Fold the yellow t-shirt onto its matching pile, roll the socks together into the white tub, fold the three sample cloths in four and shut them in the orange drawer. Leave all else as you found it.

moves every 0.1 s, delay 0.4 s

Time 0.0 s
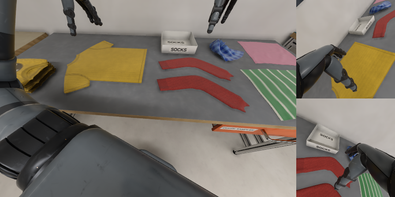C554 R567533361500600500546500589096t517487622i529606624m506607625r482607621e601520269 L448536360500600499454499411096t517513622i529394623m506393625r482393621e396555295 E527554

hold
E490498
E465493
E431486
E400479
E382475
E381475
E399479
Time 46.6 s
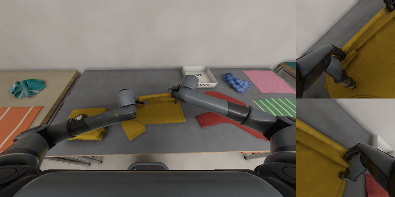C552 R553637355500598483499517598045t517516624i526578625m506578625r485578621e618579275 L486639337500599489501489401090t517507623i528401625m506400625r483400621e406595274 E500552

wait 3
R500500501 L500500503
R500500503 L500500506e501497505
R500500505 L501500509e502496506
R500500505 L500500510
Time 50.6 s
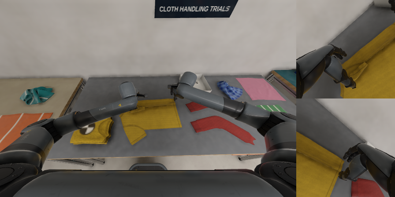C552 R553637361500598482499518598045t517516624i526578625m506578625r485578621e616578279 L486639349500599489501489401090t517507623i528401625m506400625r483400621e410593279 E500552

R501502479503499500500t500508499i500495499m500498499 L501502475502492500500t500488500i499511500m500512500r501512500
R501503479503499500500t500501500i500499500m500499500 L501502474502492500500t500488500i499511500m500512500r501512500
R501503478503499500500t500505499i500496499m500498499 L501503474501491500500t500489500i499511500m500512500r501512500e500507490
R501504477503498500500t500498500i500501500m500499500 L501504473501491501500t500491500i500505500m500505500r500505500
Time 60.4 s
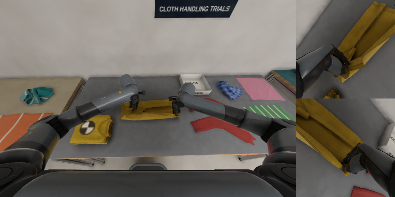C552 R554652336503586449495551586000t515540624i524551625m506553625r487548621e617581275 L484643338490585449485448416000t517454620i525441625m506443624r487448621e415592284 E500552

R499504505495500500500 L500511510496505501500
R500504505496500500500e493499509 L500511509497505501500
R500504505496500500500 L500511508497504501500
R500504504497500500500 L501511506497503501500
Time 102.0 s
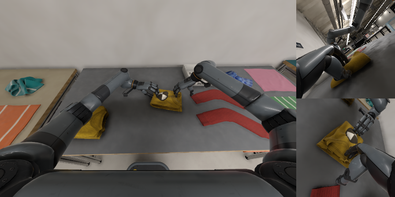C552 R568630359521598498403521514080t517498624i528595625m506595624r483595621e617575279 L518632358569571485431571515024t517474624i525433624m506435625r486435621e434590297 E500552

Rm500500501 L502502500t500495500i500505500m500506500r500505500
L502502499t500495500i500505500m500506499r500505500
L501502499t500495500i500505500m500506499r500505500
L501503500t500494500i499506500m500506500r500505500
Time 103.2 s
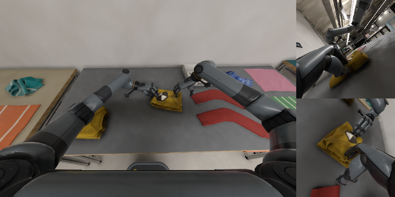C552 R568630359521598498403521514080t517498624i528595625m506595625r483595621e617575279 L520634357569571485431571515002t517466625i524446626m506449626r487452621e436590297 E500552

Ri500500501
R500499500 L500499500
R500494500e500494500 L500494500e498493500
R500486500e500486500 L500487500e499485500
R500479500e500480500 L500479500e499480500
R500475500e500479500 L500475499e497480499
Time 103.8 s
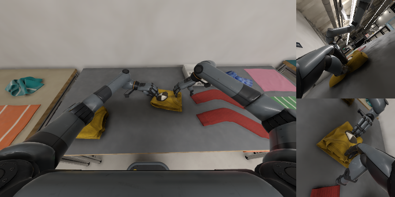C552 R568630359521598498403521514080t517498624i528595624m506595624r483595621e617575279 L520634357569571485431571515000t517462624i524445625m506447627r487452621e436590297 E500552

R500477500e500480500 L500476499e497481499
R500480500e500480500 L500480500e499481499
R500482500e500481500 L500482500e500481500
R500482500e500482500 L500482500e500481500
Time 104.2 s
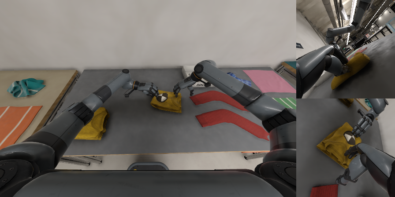C552 R568629359521598497403521514080t517498624i528595625m506595624r483595621e617574279 L520634357569571485431571515000t517462624i524445625m506447627r487452621e435590297 E500552

R500482500e500482500 L499482500e500482499
R500481499e500482500 L499481500e500482499
R500482500e500482500 L500482500e500481499
R500485500e499483500 L501485500e501481500
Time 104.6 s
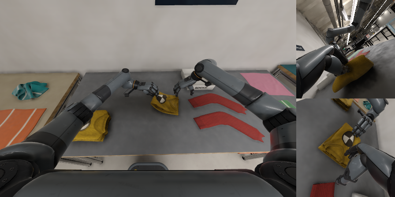C552 R568628359521598497403521514080t517498624i528595625m506595624r483595621e618574279 L520633357569571485431571515000t517462624i524445625m506447627r487452621e435590297 E500552

R499491500e499487500 L500491500e503485500
Le503493499
hold
hold
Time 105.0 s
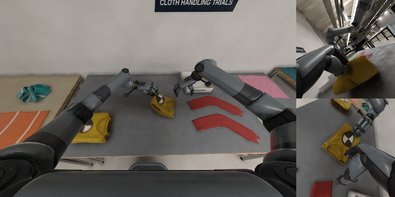C552 R568628359521598498403521514080t517498624i528595625m506595624r483595621e618574279 L520633357569571485431571515000t517462624i524445625m506447627r487452621e435590297 E500552

hold
hold
L498499496501497502500
L495498491501494504500
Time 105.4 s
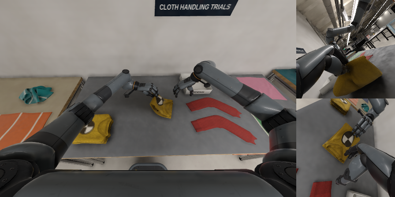C552 R567630359521598498403521514080t517498624i528595625m506595624r483595621e617574279 L519635357569571485431571515000t517462624i524445625m506447627r487452621e436590297 E500552

L493498487500493504500
L492498486501493504500
L492498485501492505500
L491498483500491505500
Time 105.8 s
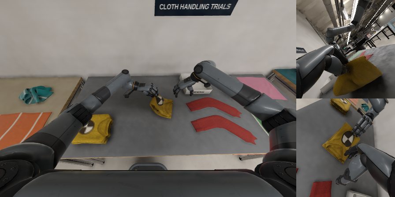C552 R567630359521598497403521514080t517498624i528595625m506595624r483595621e617574279 L519635356568572487429569513000t517462624i524445625m506447627r487452621e434591295 E500552

L490499482500491504500e468493482
L489499481500491504500
L488498480500491504500
L487499478500491505500
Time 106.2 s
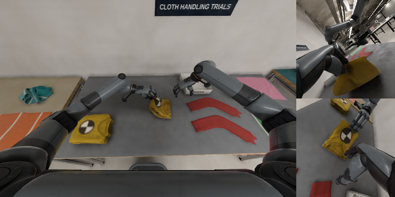C552 R567630359521598497403521514080t517498624i528595625m506595624r483595621e617574279 L516634350564577496423564505000t517463624i524445625m506447627r487452621e420592288 E500552

L486499476500491504500
L485499475499490504500
L483500473499489504500e472469484
L483499472500490504500
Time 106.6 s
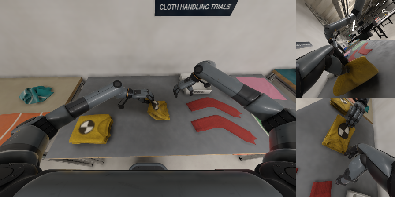C552 R567630359521598497403521514080t517498624i528595625m506595624r483595621e617574279 L510634342559581504419559494000t516463624i524445625m506447627r487452621e407589280 E500552

L486499477499492503500
L489500483499494502500
R501500500 L492500485500496501500e493469503
L492500485500497501500e498458512
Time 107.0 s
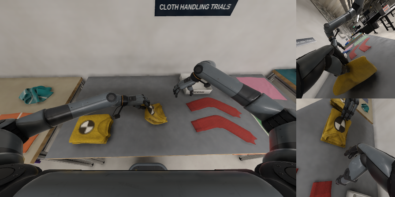C552 R567630359521598497403521514080t517498624i528595625m506595624r483595621e617574279 L503633332552585512418553481000t516463624i524446625m506447627r487452621e394579272 E500552

L485500484499496501500e497458506
L478499481499496501500e492470489
L478499478499498501500e488485476
L478501481
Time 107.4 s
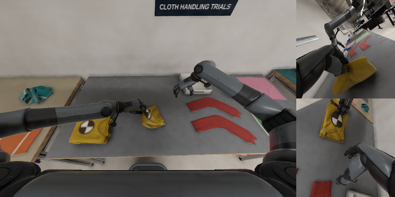C552 R568630359521598498403521514080t517498624i528595625m506595624r483595621e617574279 L498633324549586516418551474000t516463624i524446625m506447627r487452621e388564270 E500552

L478501483500501501500
L476499483500503500500
L473498483500504500500
L470498484500504500500
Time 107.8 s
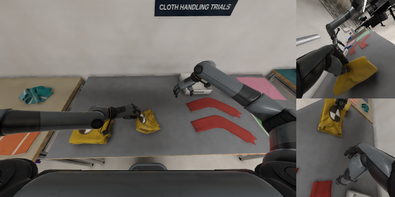C552 R568630359521598498403521514080t517498624i528595625m506595624r483595621e617574279 L490633316547587518419550469000t516463624i524446625m506447627r487452621e385551267 E500552

L470498486500505500500
L470499492500506500500
L470499497500505500500
L471499500500505500500
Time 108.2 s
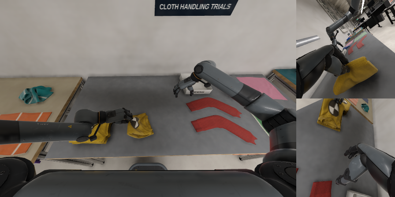C552 R568630359521598497403521514080t517498624i528595625m506595624r483595621e617574279 L478632308547587516418550473000t516463624i524446625m506447627r487452621e382543259 E500552

L472499501500506500500
L472499501500506500500
L473499501500506500500
L475499501499506500500
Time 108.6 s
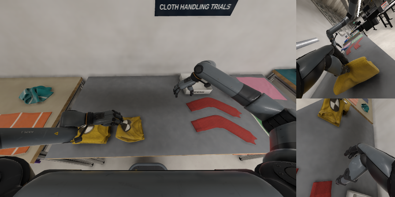C552 R568630359521598498403521514080t517498624i528595625m506595624r483595621e617574279 L465631304548587513416550479000t516463624i524446625m506447627r487452621e382537253 E500552

L476498502499506500500
L477498503500505500500
R500500500 L479499503500505500500
L482499502500505500500
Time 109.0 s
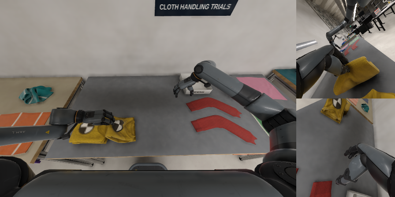C552 R568630359521598498403521514080t517498624i528595625m506595624r483595621e617574279 L454630304549587508414550487000t516463624i524446625m506447627r487452621e382535250 E500552

L485499502500504500500
L491499502
L497499501500501500500
hold
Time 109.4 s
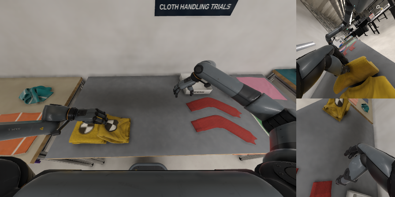C552 R568630359521598498403521514080t517498624i528595625m506595624r483595621e617574279 L444630305550587504414550493000t516463624i524446625m506447627r487452621e382535250 E500552

hold
L496498501
L490496502500501500500
L486494503500502500500
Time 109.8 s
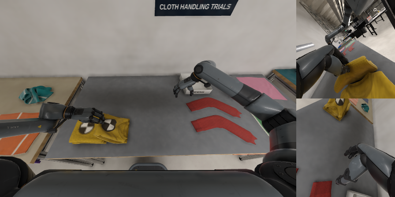C552 R568630359521598498403521514080t517498624i528595625m506595624r483595621e617574279 L441629306550587502414550496000t516463624i524446625m506447627r487452621e382535251 E500552

L485495504500502500500
L483495504500502499500
L482496504500502499500
L481498504500502499500
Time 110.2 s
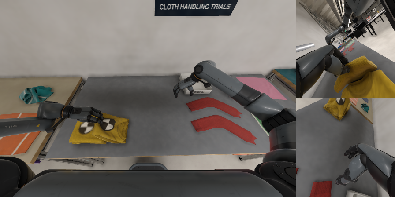C552 R568630359521598498403521514080t517498624i528595625m506595624r483595621e617574279 L438628306550586502414550497000t516463624i524446625m506447627r487452621e382535251 E500552

L480499504
L478499504500501499500
L478500503500501498500
L478503502500500497500
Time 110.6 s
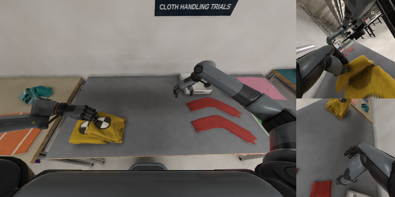C552 R568630359521598498403521514080t517498624i528595625m506595624r483595621e617574279 L430626308551586501414551499000t516463624i524446625m506447627r487452621e382535251 E500552

L477507502500500497500
L477510502500500497500
L478512502500500497500
L478513501500500497500
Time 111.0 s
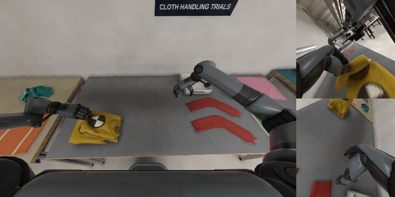C552 R568630359521598498403521514080t517498624i528595625m506595624r483595621e617574279 L421626309554584500416554501000t516462624i524446625m506447627r487452621e382536253 E500552

L479514501500500497500e501520510
L481514500500500497500e501522509
L483514499500500497500
L485514500500500496500
